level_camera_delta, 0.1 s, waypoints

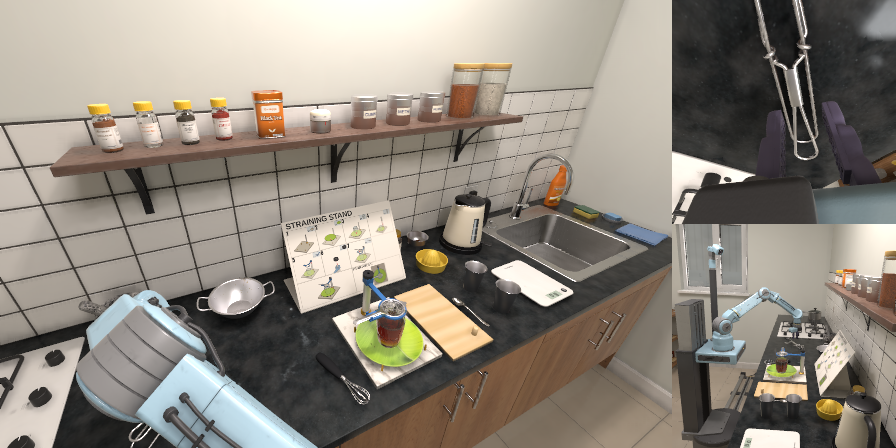R -389 648 454, -1 100 1, 94 1 -35, 30. Base. Camera 732, 0 48 88, 100 0 0

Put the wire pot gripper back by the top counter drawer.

R500440500500500500500 B500500500
